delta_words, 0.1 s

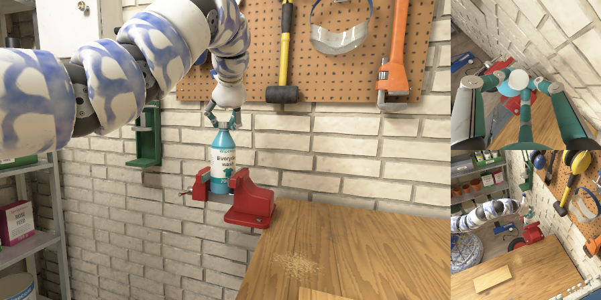R 12 42 707, 1 74 67, 100 0 -2, 21, tips 0 -37 146, 4 6 144, -11 5 141. Camera 1171, 0 17 99, 100 -2 0

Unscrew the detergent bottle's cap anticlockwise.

R right 1 away 4 ccw 14 close 15t500516496i499485495m503498498
